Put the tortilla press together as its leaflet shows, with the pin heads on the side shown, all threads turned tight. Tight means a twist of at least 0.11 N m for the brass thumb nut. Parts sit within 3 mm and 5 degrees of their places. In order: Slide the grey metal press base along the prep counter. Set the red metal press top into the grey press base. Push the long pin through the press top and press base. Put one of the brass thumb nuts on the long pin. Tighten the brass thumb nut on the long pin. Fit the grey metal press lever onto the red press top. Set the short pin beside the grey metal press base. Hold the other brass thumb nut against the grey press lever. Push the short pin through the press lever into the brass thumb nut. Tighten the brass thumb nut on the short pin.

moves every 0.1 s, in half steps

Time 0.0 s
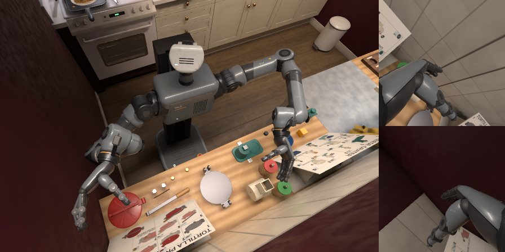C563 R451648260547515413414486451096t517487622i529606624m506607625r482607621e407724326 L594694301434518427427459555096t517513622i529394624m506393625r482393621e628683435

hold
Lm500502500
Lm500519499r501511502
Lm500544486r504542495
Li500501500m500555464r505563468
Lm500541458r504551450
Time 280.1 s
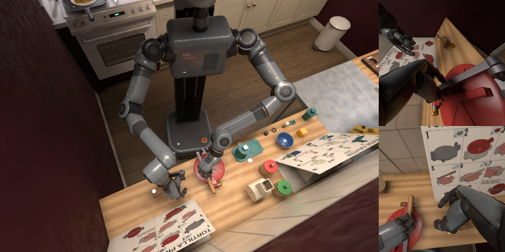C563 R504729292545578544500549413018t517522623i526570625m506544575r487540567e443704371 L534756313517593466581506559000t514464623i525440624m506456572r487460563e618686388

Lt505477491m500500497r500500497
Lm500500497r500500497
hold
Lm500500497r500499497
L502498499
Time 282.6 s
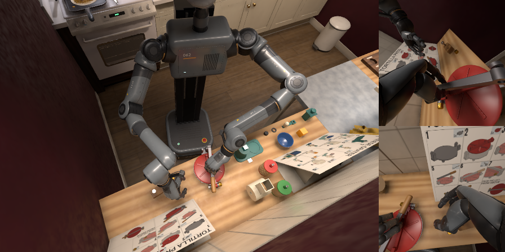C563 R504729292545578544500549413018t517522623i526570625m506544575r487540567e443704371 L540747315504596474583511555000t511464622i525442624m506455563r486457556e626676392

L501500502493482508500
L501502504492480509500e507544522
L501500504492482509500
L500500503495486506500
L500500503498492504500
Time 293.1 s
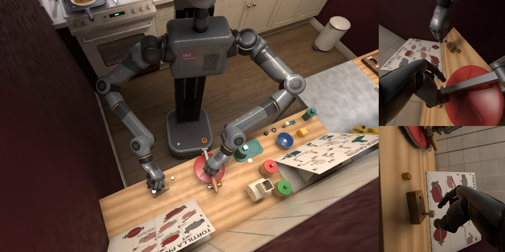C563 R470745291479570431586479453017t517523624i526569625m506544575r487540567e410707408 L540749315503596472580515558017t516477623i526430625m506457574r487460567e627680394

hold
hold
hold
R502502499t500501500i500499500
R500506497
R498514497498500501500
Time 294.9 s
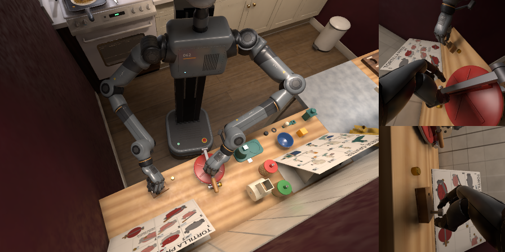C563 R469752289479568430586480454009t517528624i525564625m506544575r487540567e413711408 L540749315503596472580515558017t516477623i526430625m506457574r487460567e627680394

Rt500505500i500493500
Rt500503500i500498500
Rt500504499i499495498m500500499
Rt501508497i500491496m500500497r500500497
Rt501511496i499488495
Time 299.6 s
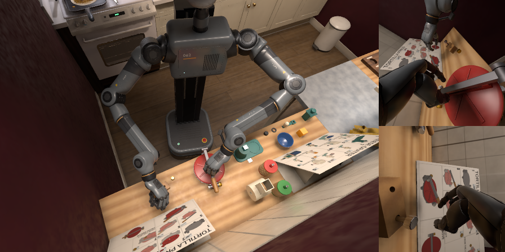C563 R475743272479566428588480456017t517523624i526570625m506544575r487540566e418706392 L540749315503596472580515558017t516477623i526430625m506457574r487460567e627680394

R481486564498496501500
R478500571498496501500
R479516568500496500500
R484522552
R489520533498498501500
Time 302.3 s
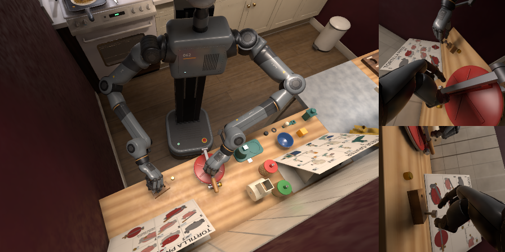C563 R470748290491567426586468460014t517526623i525569625m506544575r487540567e412711412 L540749315503596472580515558017t516477623i526430625m506457574r487460567e627680394

R496520495498498491500
R499514496
R500510497
hold
R500502500
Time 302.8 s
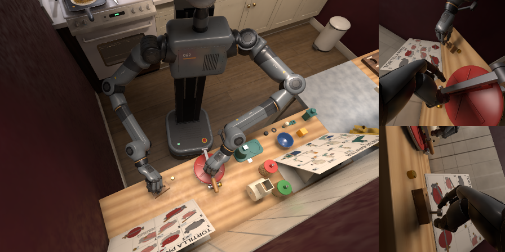C563 R470752289496566425585463462015t517524624i525568625m506544575r487540567e414713412 L540749315503596472580515558017t516477623i526430625m506457574r487460567e627680394

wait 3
Rt500507500i500493500
hold
Rt500507499i500493499
Rt500506499i500499499
Rt500503499i499495499m500500499r500500499
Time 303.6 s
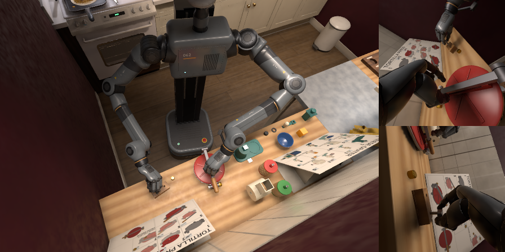C563 R470752289495566425585463462006t517531624i525563625m506544575r487540567e414713412 L540749315503596472580515558017t516477623i526430625m506457574r487460567e627680394

Rt500507498i499491497m500500498r500500498
Rt501510497i499486496m500500497r500500497
Rm500500497r500500497
Rt502511497m500500497r500500497
Rt503511497i499489496m500500497r500500497
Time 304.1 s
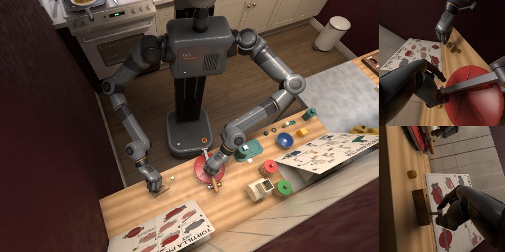C563 R470752289495566425585463462005t516531623i525561625m506544571r487540563e414713412 L540749315503596472580515558017t516477623i526430625m506457574r487460567e627680394

Rm500500497r500500497
Rm500500497r500500497
hold
Rm500500497r500501497 L496494501499502498500
L487484502496504498500
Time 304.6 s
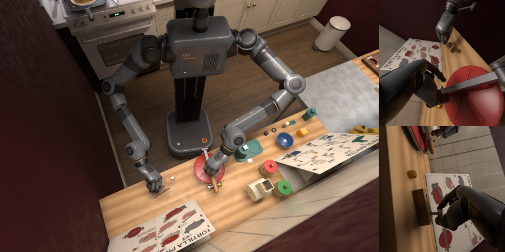C563 R470752289495566425585463462005t516531623i525561625m506544567r487541559e414713412 L540748315503596472580515558017t516477623i526430625m506457574r487460567e627679394

R500498500m500500497 L468468501490508497500
R498494501r500501499 L447450499484516495500e482486479
R498486501 L433444500478520491500e474484472
R496478501m500501499r500501499 L426452501474522489500e467492469
R496472501 L421466501474524489500e463504470
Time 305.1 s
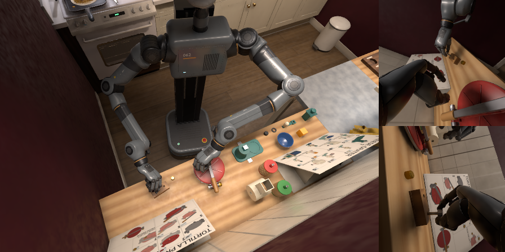C563 R469750289495566425585463462005t516531623i525561625m506544564r486542557e412712412 L526736314503590456589517543017t516477623i526430625m506457574r487460567e622677388

R496466501 L417480499474526489500
R496458501 L414498499472526489500
R497446502 L414518499470526490500
R498432501 L417536499473526490500
R500418500 L424550499476524491500
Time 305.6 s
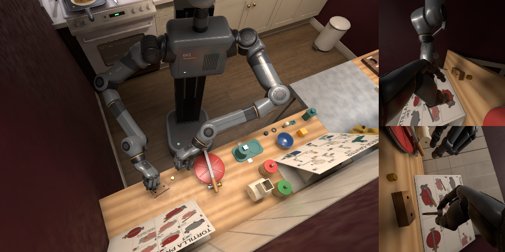C563 R468737290495566425584463462005t516531623i525561625m506545564r486543556e407703411 L503737313499576435598515516017t516477623i526430625m506457574r487460567e607685381

R500422500 L440558497480520493500
R500446500 L456562495484514495500
R503470500 L472562493489510496500
R503488500 L487560490
R500496500 L498550487
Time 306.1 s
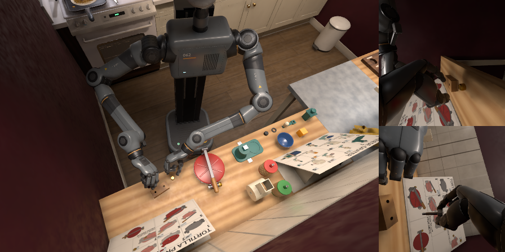C563 R468724290495566425584463462005t516531623i525561625m506545564r486543556e403694409 L491753311494567426599511502017t516477623i526430625m506457574r487460567e595700383

L501532492
L500514497
L500506500
hold
hold
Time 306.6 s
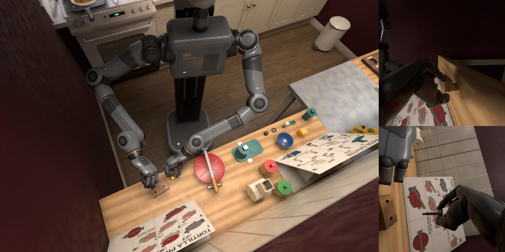C563 R468724290495566425584463462005t516531623i525561625m506545564r486543556e402694409 L491757310494567426599511502017t516477623i526430625m506457574r487460567e593703385

L500500500
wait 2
L502504499t501498500
L502508499t501491499i499506499m500500499r500500499
Rt504511497 L502516499t501498500i500501500m500500501r500499500
L502522499t501492499i500507499m500500499r500500499
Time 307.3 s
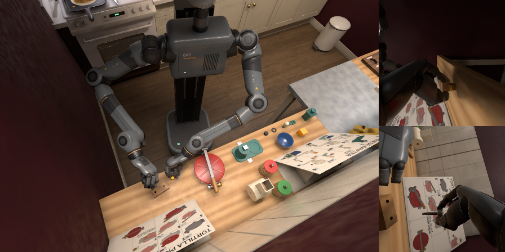C563 R468724290495566425584463462005t517531624i525561625m506545564r486543556e403694409 L491760309494567426599511502011t517473623i525433624m506457574r487459566e593705386

L503522498t500503501i500498501m500500501r500500501
L502520499
Rt502508498i499492498 L502516499
Rt502505499i500495499m500500501r500500501 L500510497
Rm500499502r500499502
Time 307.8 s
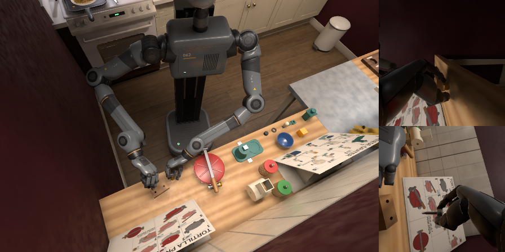C563 R468724290495566425584463462006t518531624i525562625m506545564r486543557e403694409 L492764309494567426599512502014t517475624i525432625m506457575r487460567e591708388

Rm500499503r500499503
hold
hold
Lt500494500i500505500
hold
Lt500494500i500506500
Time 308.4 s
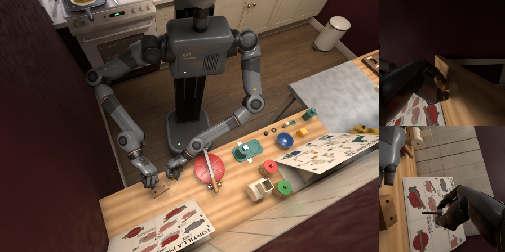C563 R468724290495566425584463462006t518530624i525562625m506544567r487542559e403694409 L492764309494567426599512502009t517471624i525435625m506457575r487460567e591709388

Lt500495500i500506500
Lt500497500i500501500
Rt500506499m500500501 Lt500496498i499504498m500500499r500500499
Lt501492497i499508497m500500497r500500497
Lt501490497i499512496
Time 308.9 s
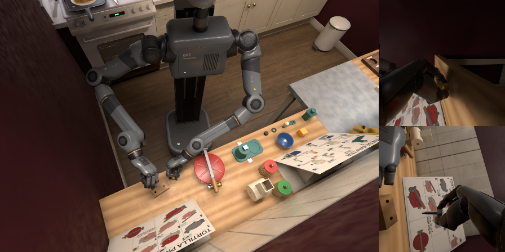C563 R468724290495566425584463462006t517530624i525562625m506544567r487542559e403694409 L492764309494567426599512502005t517468623i525438625m506457574r487460566e591708388

Lm500500497r500500497
Li499510497m500500497r500500497
Lm500500497r500500497
Lt503490497m500500497r500500497
hold
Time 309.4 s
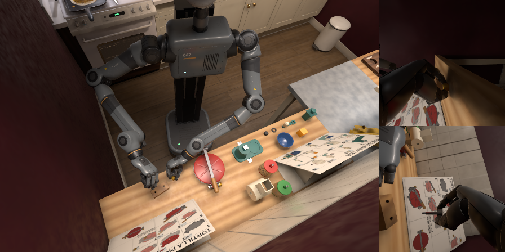C563 R468724290495566425584463462006t517531624i525562625m506544568r487542559e403694409 L492764309494567426599512502004t516468623i525439625m506456569r487460561e591709388

R504500505504502495500 L500498500m500500497r500500497
R512504513509504488500 L501492502
R524510529517508480500 L502482503501498502500m500500497r500499498
R539514546527512470500 L504470505504496502500e514474485
R549518556534516462500 L510460507512486506500e522460479
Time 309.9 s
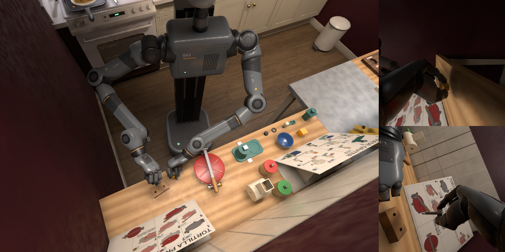C563 R473726296502575434576456452006t517531624i525562625m506544568r487542559e403697412 L492761309494568427599512503004t516468623i525438625m506456565r487459558e593706386

R551520559537516460500 L520452513523474510500m500499499r500499499e529454478
R551522559539516459500t501506498i500493498 L527450520532466513500e532456483
R553522561539518459500t501508498i499492497m500500499 L532448523538460514500e532460489
R553524561539518459500t501506498i499493497 L535452524541458515500
R553524561538516457500i499494498 L538456524542456516500
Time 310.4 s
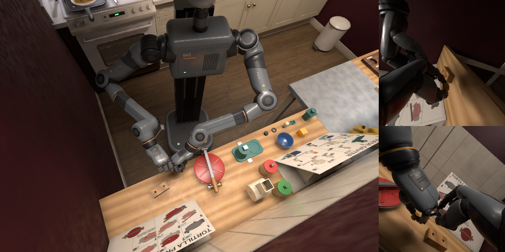C563 R488733313527589462547454425005t516531624i525561625m506544567r487542559e408708419 L500749315505587450591517539004t516468623i525438625m506456564r487458557e601695383

R553524561539516456500i500495499 L538462521542456516500
R556532568544518455500t501503499i499493498 L539462519542456516500
R562538573544516455500t500502500i499490497 L535460517542454516500
R565544577542514456500t499497501i499488498m500500508r500499507 L531454512542454516500
R565552577540510460500t499499502i498484499 L530452507543454518500
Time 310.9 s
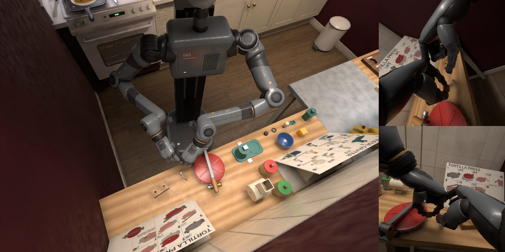C563 R502737327559579483513470406014t517536622i527589626m506544569r487541561e419721432 L512744325504599489566505575005t515471624i524443624m506457561r487458557e608694386

R559560573536506468500t499500501i500503499 L533450501542452519500e512478496
R486492485490496513500t500502501r500500502 L489504488486512495500e494498495
Rt500504500i499488502 L474516482e481506492
Ri499493500
Rt500504500i500495500 Lt501490498i499509496r500499500
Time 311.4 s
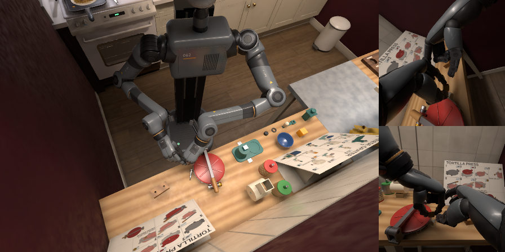C563 R502737328562577484510472405015t517538624i528594624m506544575r487541567e420723433 L512744326504600491564505577005t516469623i525440625m506456564r487458557e609694386

Ri499493501
Rt500503500i499492501 Li500509497m500499500
Rt500503500
Ri499494500
hold
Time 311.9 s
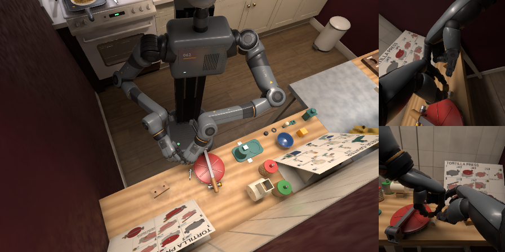C563 R502737328561577484511472405009t517542624i528592625m506544575r487541567e420723433 L512744326503600491564505577005t514469624i525440624m506455563r486457557e609694386

Ri499494500 Lt503491498
Ri499493501
R501500502
hold
Ri500494500
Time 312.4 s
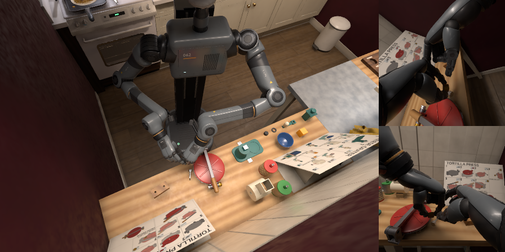C563 R502737328561577484511472405009t517543624i528591625m506544575r487541567e420723433 L512744326503600491564505577005t515469624i525440624m506455563r486457557e609694386

hold
hold
Ri499493501
hold
hold
Ri500495500
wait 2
Ri500494500
hold
Ri499493501
Lt504491498
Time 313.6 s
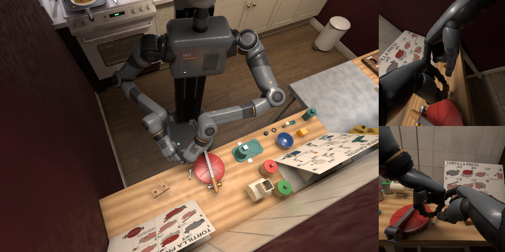C563 R502737328561577484511472405008t517542624i528591625m506544575r487541567e420723433 L512744326503600491564504577005t515469624i525440624m506455563r486457557e609694386

hold
Ri500495500
hold
hold
Ri499494500
hold
Ri499493501
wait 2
R496498498t500483501i498481500
